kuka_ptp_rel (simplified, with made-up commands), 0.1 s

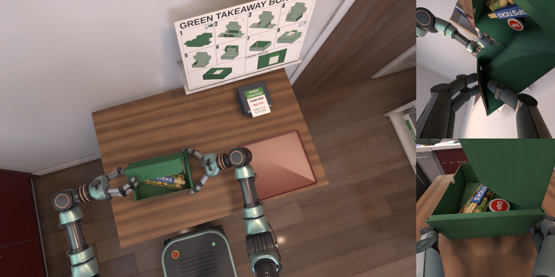R joints 21 9 74 68 -92 5, 542 -106 39, 4 86 -51, 100 -5 0, 126, tips 0 -82 140, 12 85 139, -12 82 141. L joints 23 10 75 99 -88 -144, 558 83 173, 9 -100 -1, 88 8 -46, 13, tips 0 12 143, 12 -21 147, -12 -16 146. Torso joints 753. Base. Camera 423 -159 1147, 20 -5 -98, -25 -97 0

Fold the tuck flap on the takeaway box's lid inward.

R: SET_thumb({thumb_x 0.0, thumb_y -1.4, thumb_z -1.1})
R: SET_index({index_x 0.0, index_y -1.7, index_z 0.4})
L: GRIP(16.5)
